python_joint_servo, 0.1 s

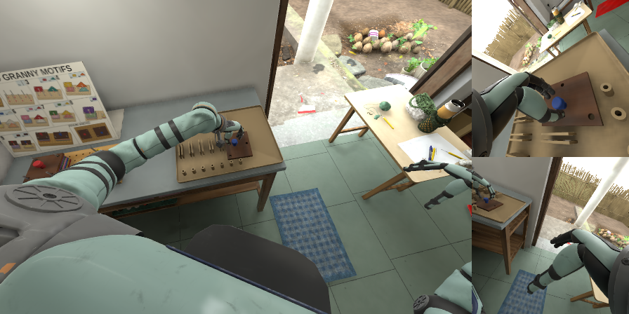R joints 19 22 32 108 110 -138 42, 421 -338 175, -15 40 -90, 94 34 0, 81, tips 13 -10 103, 18 89 104, 3 90 105. L joints 29 43 -34 99 62 -67 28, 499 192 47, 0 0 -100, -85 52 0, 35, tips 13 -16 105, 18 -63 105, 4 -63 105. Torso joints 284. Base. Head 20 54. Camera 104 25 617, 48 20 -85, 34 -94 -3
right.servo_j([0.338, 0.387, 0.557, 1.892, 1.924, -2.403, 0.738])
right.gripper.move(0.081)
right.move_thumb(0.013, -0.010, 0.103)
right.move_index(0.018, 0.089, 0.104)
right.move_middle(0.003, 0.090, 0.105)
left.servo_j([0.512, 0.750, -0.593, 1.726, 1.084, -1.173, 0.486])
left.gripper.move(0.035)
left.move_thumb(0.013, -0.016, 0.105)
left.move_index(0.018, -0.063, 0.105)
left.move_middle(0.004, -0.063, 0.105)
torso.move(0.284)
base.move(0.000, 0.000, 0.000)
head.move(0.347, 0.941)

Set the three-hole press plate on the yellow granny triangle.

left.servo_j([0.504, 0.738, -0.599, 1.706, 1.065, -1.149, 0.468])
